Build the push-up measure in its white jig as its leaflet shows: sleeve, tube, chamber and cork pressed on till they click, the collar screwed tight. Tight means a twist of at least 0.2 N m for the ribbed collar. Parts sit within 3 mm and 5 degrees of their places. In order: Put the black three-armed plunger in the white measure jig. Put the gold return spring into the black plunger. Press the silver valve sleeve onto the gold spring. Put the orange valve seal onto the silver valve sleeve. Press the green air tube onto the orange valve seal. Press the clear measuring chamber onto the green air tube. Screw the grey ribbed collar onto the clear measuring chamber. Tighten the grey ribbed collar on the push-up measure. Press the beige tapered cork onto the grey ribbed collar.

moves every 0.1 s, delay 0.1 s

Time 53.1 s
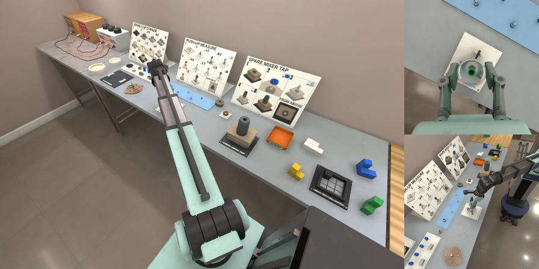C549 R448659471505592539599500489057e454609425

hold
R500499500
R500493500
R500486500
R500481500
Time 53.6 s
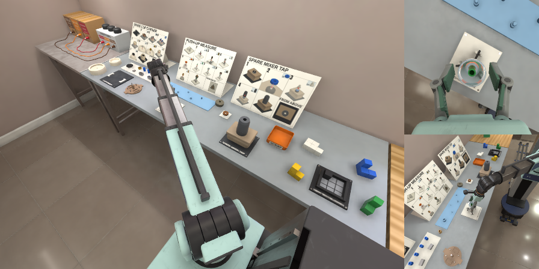C549 R448658471505592539599500489063e454608425

R500480500
R500485500
hold
R500496500
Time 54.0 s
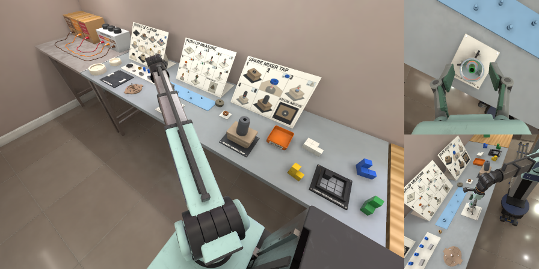C549 R448652471505592539599500489063e454603425

hold
hold
hold
R516500502498501502516
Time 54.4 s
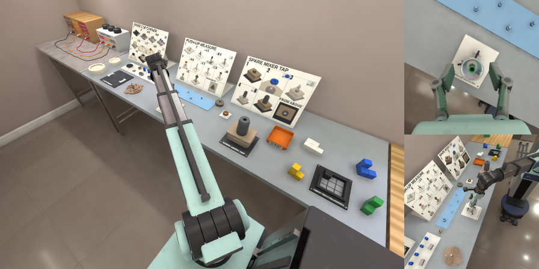C549 R448651471505592539599500489063e454603425

R533499504496503503500
R551500505494505505500
R560501506493506505500
R565504506493506505500
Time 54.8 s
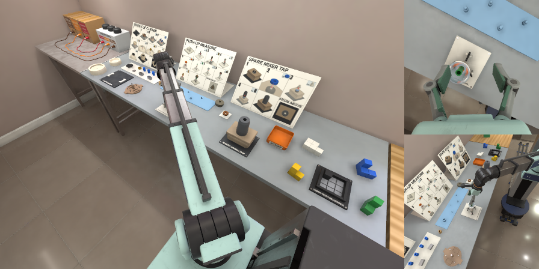C549 R461651472503594534599503485079e466602429

R568507507492507505500
R569510507492507505500
R569513507492507505500
R568515507492507505500
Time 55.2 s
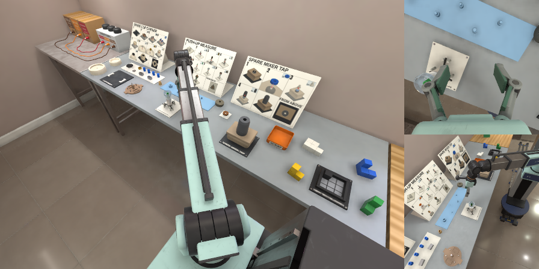C549 R482654474499596526597507477079e486603435

R567516507492507505500
R567516507492507505500
R568516507492507505500
R568517506492507505500
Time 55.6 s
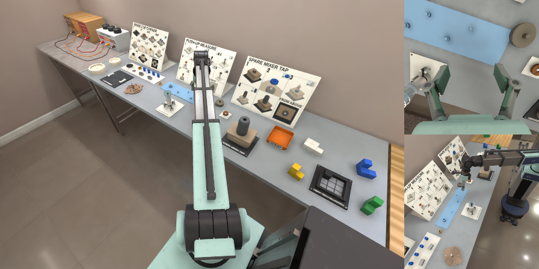C549 R503659476495598518595510469079e506606441

R567517506492507504500
R564519506491507504500
R559521506492507503500
R546525505493506502500
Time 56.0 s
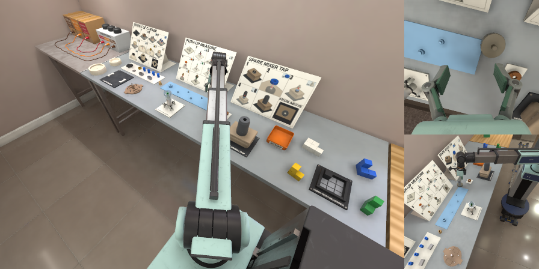C549 R523665478492599510591512461079e525611448

R531528504495504502500
R517522502
R508513501
hold
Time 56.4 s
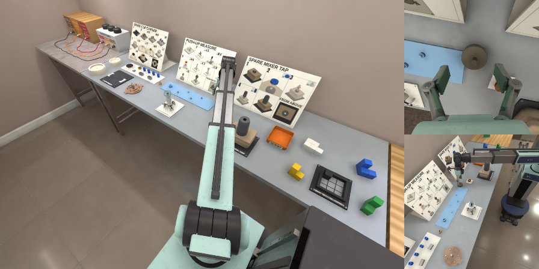C549 R531672479490599506590512458079e533617451

hold
hold
hold
R500508500500502499500
R499516500501503499500
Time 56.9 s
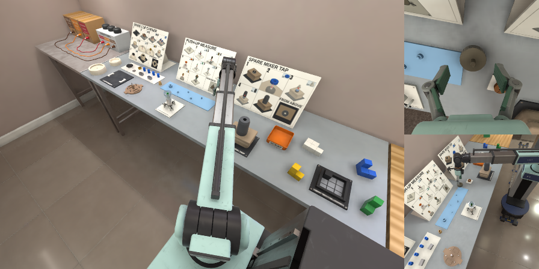C549 R531672479490599506590511458079e533618451

R499524500
R499526501501503500500
R499525501
R499521501
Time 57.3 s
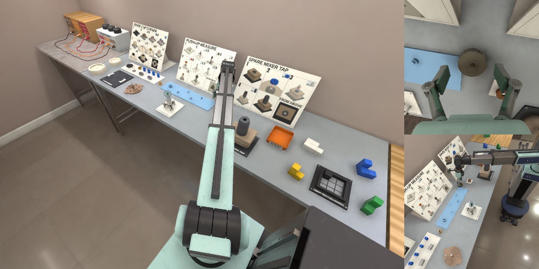C549 R531679479491599507589511455079e532624451

R499514500
hold
R500503500
hold
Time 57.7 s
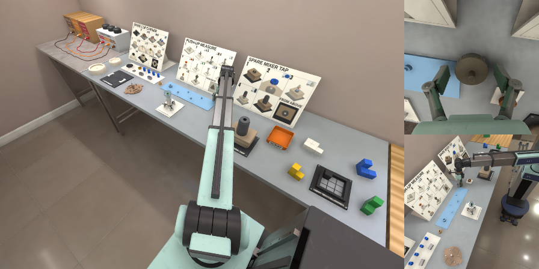C549 R531684480491599507588511454079e532627451

hold
R500500500500500500470
hold
hold
hold
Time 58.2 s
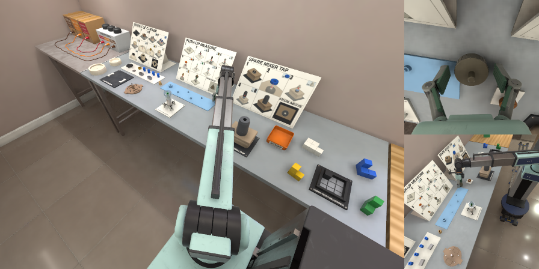C549 R531684480491599507588511454062e532627451

hold
hold
R500499500
R500493500
R498484500500500499490
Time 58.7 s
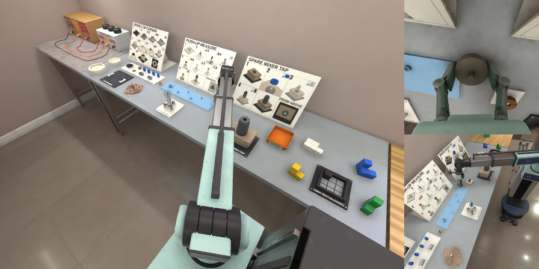C549 R531683480491599507588511454057e532627451

R491474499500498499500
R482468498499496499500
R467465496499493498500
R453466495499491498500
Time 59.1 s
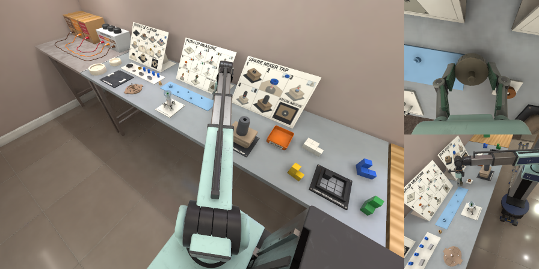C549 R526675479492599506590510457057e528619451

R442467494499489497500
R436469493499488497500
R434470493499488498500
R433470493499488498500
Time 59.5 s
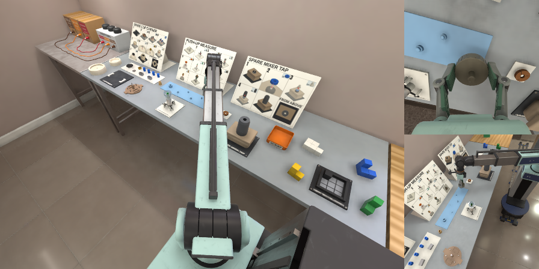C549 R507664477495600505595507468057e510610450

R432472492499488498500
R431474492499488498500
R430478492499488498500
R429481492499488498500
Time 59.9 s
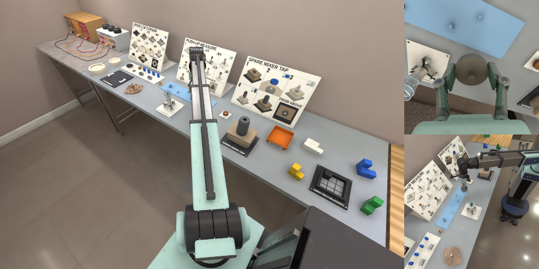C549 R486656475497600503598504481057e491603449

R429482492498488498500
R429484492498488498500
R432486493498488498500
R436489493499489498500
